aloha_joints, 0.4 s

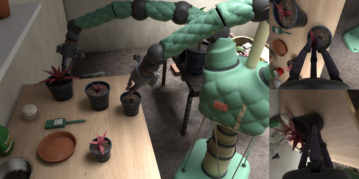R joints 61 48 10 36 27 59 -18, 491 -782 96, 56 8 -83, -69 -51 -51, 15. L joints -47 55 16 71 10 30 117, 445 -382 138, 3 -49 -87, -98 15 -12, 16. Torso joints 283. Camera 1054 93 741, -63 -47 -61, -59 81 -1
[-0.812, 0.957, 0.276, 1.238, 0.183, 0.532, 2.048, 0.15, 1.066, 0.842, 0.173, 0.636, 0.470, 1.031, -0.318, 0.15, 0.283]

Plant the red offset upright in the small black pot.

[-0.813, 0.956, 0.277, 1.240, 0.182, 0.532, 2.049, 0.11, 1.045, 0.984, 0.077, 0.501, 0.450, 1.086, -0.240, 0.11, 0.283]
